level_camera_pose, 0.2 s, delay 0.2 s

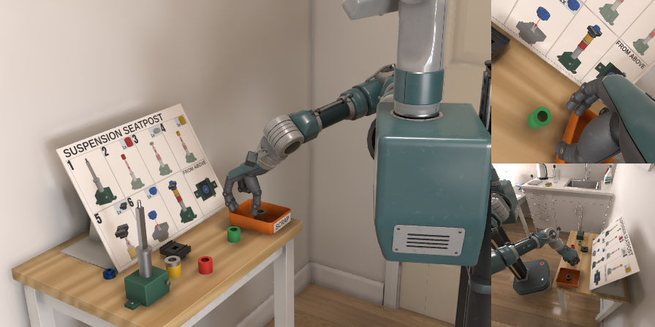R -24 632 1355, 0 100 1, -82 0 57, 44, tips 15 18 125, 23 76 126, 6 77 126, -10 40 66, -22 39 60. Base. Camera 1469, -1 36 93, 100 3 0
R494658589500600501418500557044t500500500i500500500m500500500r500500500l500500500 B500500500

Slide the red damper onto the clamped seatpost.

R483657568500600500418500557044t500501500
